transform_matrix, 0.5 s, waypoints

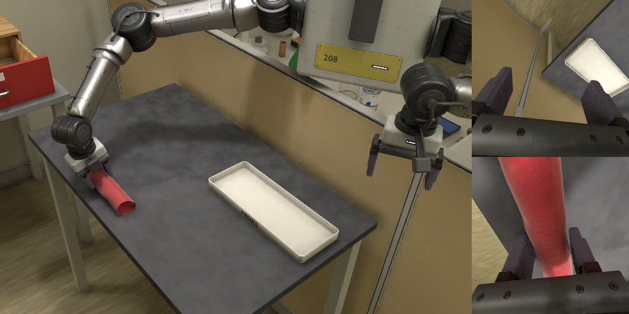R 393 -597 34, -24 13 -96, -83 49 27, 49. L 460 141 327, 0 0 -100, 0 -100 0, 94. Base. Camera 1221 71 876, -76 -25 -60, -34 94 4
right matrix: -0.501 -0.832 -0.237 0.393 -0.865 0.485 0.126 -0.597 0.010 0.268 -0.963 0.034; gripper: 0.049
left matrix: 1.000 0.000 0.000 0.460 0.000 -1.000 0.000 0.141 0.000 0.000 -1.000 0.327; gripper: 0.094
base: 0.000 0.000 0.000

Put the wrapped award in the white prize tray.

right matrix: -0.508 -0.792 0.339 0.385 -0.861 0.466 -0.204 -0.592 0.004 -0.396 -0.918 0.033; gripper: 0.022
